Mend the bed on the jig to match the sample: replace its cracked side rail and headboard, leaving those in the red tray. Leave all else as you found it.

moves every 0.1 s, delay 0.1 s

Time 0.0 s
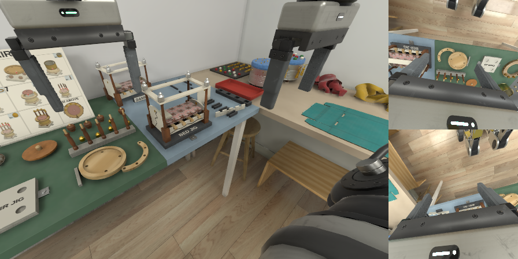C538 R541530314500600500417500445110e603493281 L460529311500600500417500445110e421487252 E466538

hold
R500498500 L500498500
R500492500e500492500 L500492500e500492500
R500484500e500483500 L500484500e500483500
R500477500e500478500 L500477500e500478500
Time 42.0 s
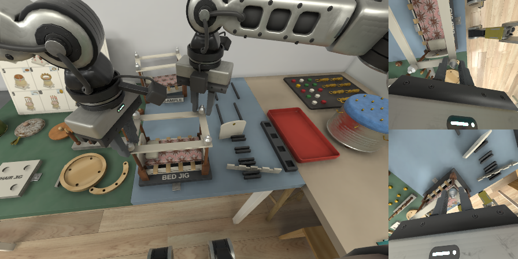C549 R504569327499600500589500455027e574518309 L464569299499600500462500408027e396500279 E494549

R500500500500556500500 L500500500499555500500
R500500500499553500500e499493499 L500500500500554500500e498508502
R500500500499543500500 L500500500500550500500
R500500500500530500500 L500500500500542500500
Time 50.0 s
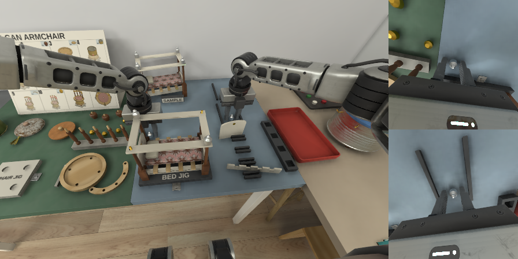C549 R537609361500600500600500509030e582540306 L460609340500600500600500509030e414519296 E494549

R500499500 L500499500
R500494500 L500493500
R500486500 L500485500
R500474500 L500471500
R500463499500501500500 L500459499
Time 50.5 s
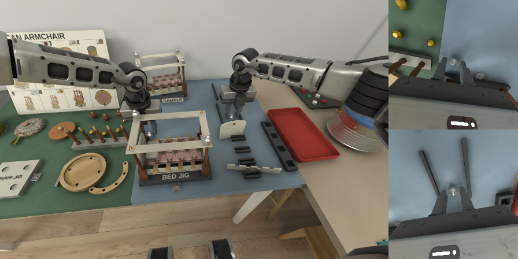C549 R537603361500600500600500509030e583537306 L460602340500600500600500509030e413515295 E494549

R497455495500506500500 L501450500500501500500
R492452490499513500500 L501449499500504500500
R486454484499521500500 L500456498500514500500
R481457479500528500500 L500465497500526500500e497485493
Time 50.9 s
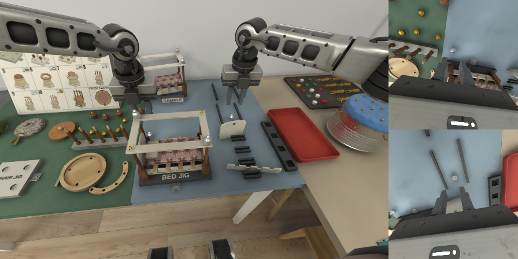C549 R534585358500600500600500495030e584531306 L460583339500600500600500504030e411507292 E494549

R479458476500531500500 L501472497500538500500e497489494
R479459475499532500500 L501475496500547500500
R479463472499533500500e496479500 L501477495499552500500
R478468467500534500500 L501477495499554500500
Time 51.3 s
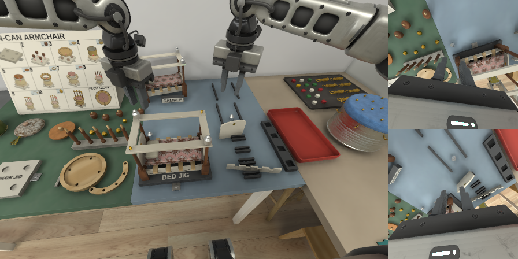C549 R525567347500600500587500451030e584523306 L460571338500600500584500446030e409502289 E494549

R480477460500533500500 L501477494500554500500
R481487455499533500500 L501479494500554500500
R482495452499532500500 L501483493500553500500
R483499453499530501500 L501487492500552500500e496499497
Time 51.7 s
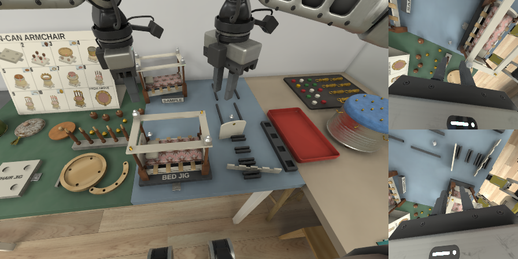C549 R516558329500600500553500415030e583516306 L461561335500600500518500402030e407502288 E494549

R487500460500524501500 L501493492500543500500e497499497
R490500469499519500500 L502497493500534500500
R490500473499516500500e495483498 L501499494500530500500
R489501475499513500500e495453488 L500500494500528500500
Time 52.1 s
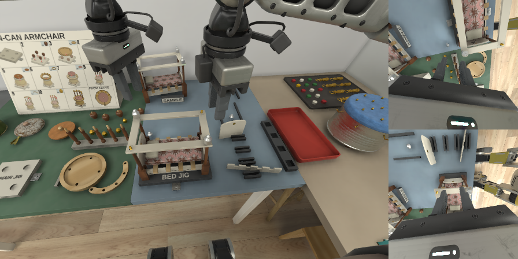C549 R510558312500600500519500402030e581511305 L461558331500600500453500412030e404502286 E494549

R493502480499511500500e492430476 L501500494500526500500
R496502486500509501500e488432470 L501500494499525500500
R497502489500508501500e485446471 L501500494499525500500
R497504490500507500500e482459474 L501500494500527500500
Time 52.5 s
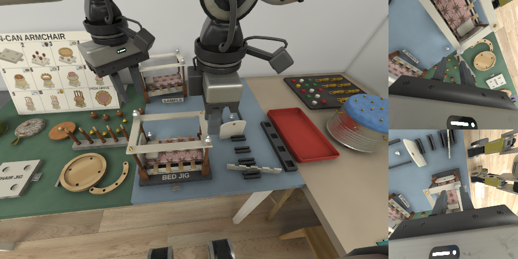C549 R507559304500600500505500400030e576484294 L461558329500600500423500436030e403503286 E494549

R498513493500505500500e482474483 L501500492500536500500
R499523497500503500500e482487493 L501501489500544500500
R500522500e485494499 L502502491500540500500
R500516500e490497500 L501506493500531500500
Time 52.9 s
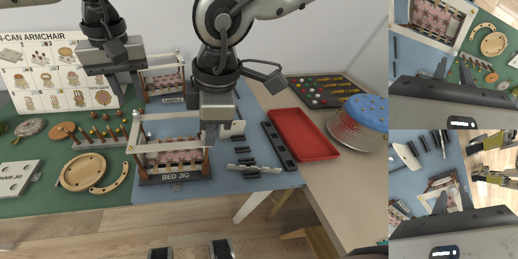C549 R507566303500600500499500400030e570477290 L462558325500600500402500482030e402505286 E494549

R500508499e495499500 L501515496500518500500
L500523498500508500500
L500523499
L500518500
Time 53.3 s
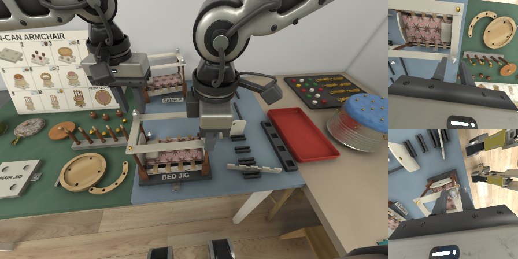C549 R507569302500600500499500400030e567476290 L462565324500600500400500506030e400508286 E494549

L500509500
R500500500500500500470 L500503500500500500470
hold
hold
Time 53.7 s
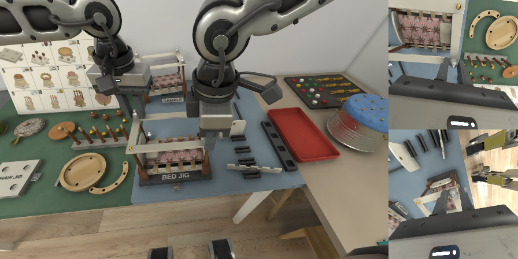C549 R507569302500600500499500400017e567476290 L462569324500600500400500506017e400511287 E494549

hold
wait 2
R500501500500489500500 L500500500500482500500
R500501500500476500500 L500500500500464500500
R500501500500462500500 L500500500500453500500e502493499
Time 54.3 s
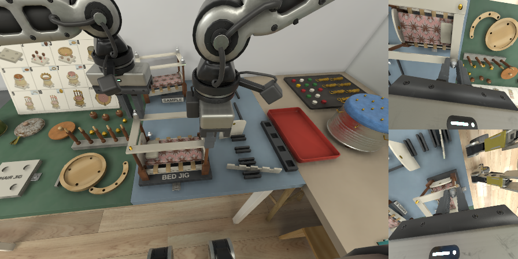C549 R507569302500600500505500400017e567476290 L462569324500600500400500496017e400511287 E494549

R500501500500451500500 L500500500500448500500
R500501500500446500500 L500500500500445500500
R500501500500444500500 L500500500500444500500e502492499
R500501500500444500500 L500500500500445500500
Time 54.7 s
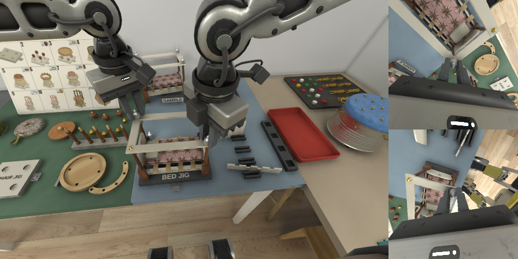C549 R507569302500600500567500425017e571483295 L462569324500600500431500428017e401508286 E494549

R500501500500445500500 L500500500500445500500
R500501500500445500500 L500500500500444500500
R500501500500445500500e504513506 L500500500500444500500e503490498
R500501500500444499500 L500500500500445500500
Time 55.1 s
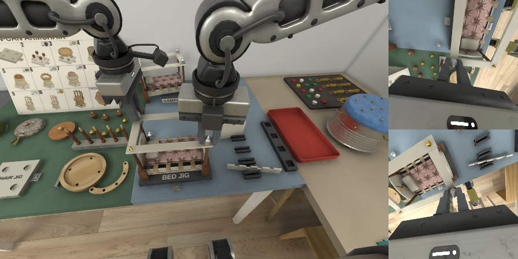C549 R507569302499600500600501500017e575490299 L462569324500600500507500400017e401505286 E494549

R500501500500444499500 L500500500500445500500
R501501500500445500500 L500500500500445500500
R501501500500445500500e504511505 L500500500500444500500e504489498
R500501500500445500500 L500500500500444500500
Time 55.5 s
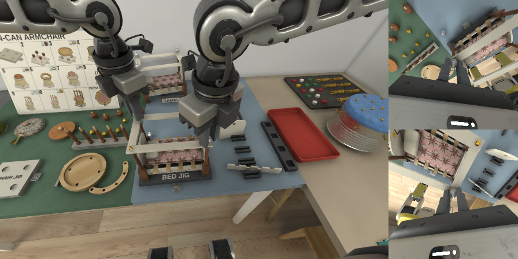C549 R507569302500600500567500574017e577496301 L462569324500600500578500438017e402501285 E494549

R500501500500445499500 L500500500500445500500
R500501501500444500500 L500500501500445500500
R501501501500444500500e502510503 L500500501500444500500e506488497
R501501500500445500500 L500500500500444500500
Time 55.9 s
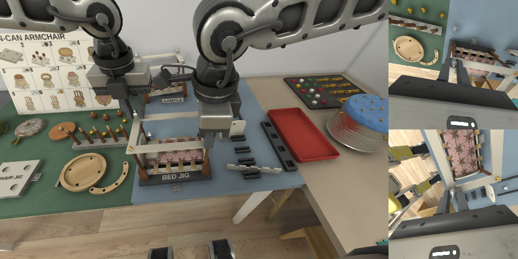C549 R507569302500600500490500599017e578501303 L462569324500600500599500517017e404497284 E494549

R500501500500445500500 L500500500500445500500
R500501500500444500500 L500500500500445500500
R500501500500444500500e500507502 L500500500500445500500
R500501500500445500500 L500500500500445500500e510485496
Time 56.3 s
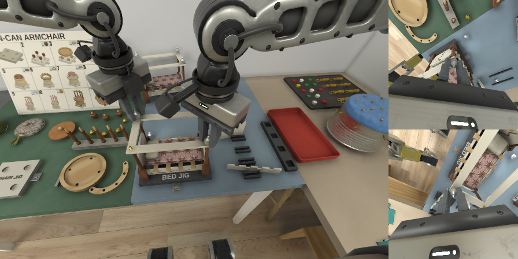C549 R507569302500600500419500559017e578505305 L462569324500600500554500584017e407492283 E494549

R500501501500446500500 L500500500500446500500
R500501501500450500500 L500500500500457501500
R500501500500458500500 L500500500500470501500
R500501500500476500500 L500500501500484500500
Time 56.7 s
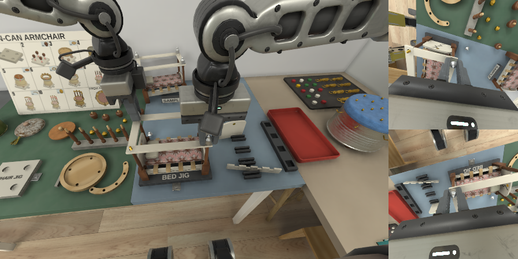C549 R507569302500600500401500483017e579509306 L462569324500600500481500598017e411487281 E494549

R500501500500492500500
hold
L500500500
R500501500500500500510 L500500500500500500510
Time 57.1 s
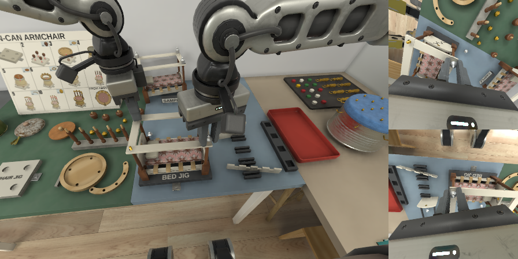C549 R507569302500600500407500462017e579510306 L462569324500600500467500594017e411486281 E494549

hold
hold
hold
R500499500500504500500 L500500500500502500500
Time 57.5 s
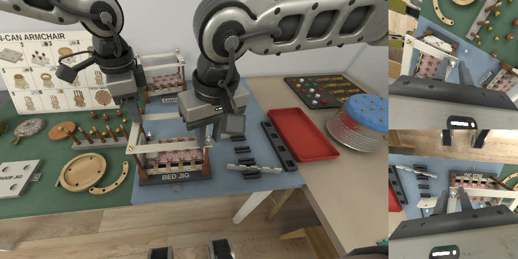C549 R507569302500600500408500462027e579510306 L462569324500600500467500594027e411486281 E494549

R500499500500518500500 L500500500500511500500
R500500500500534500500e499492498 L500500500500522500500
R500500500500546500500 L500500500500537500500
R500500500500552500500 L500500500500549500500
